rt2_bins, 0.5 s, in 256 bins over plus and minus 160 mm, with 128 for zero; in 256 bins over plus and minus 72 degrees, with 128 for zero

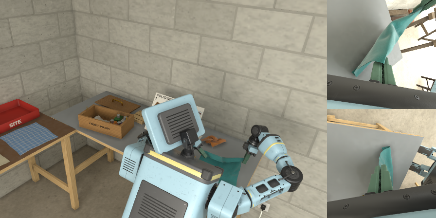R 496 -211 159, -22 15 -96, -91 -38 15, 2. L 407 5 156, 17 -69 -70, -54 -66 52, 2. Base. Camera -804 -409 1137, 75 45 -48, 54 -84 6

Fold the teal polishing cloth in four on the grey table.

0 152 138 109 129 126 128 249 151 138 108 131 128 130 248 128 128 128
